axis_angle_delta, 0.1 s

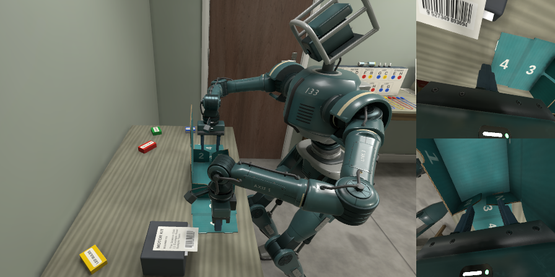R 426 -116 81, 0 1 -100, 97 -23 0, 53. L 509 273 52, 1 0 -100, -22 -98 0, 0. Base. Camera 682 750 635, -24 -84 -49, -97 26 2

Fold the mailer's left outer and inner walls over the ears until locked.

right position: 0.2 -0.2 -1.1; rotation: -0.12 0.96 0.25 0.9; gripper: 5.5
left position: 0.1 0.0 -0.1; rotation: 0.31 0.95 -0.04 0.1; gripper: 0.0
base: 0.0 0.0 0.0
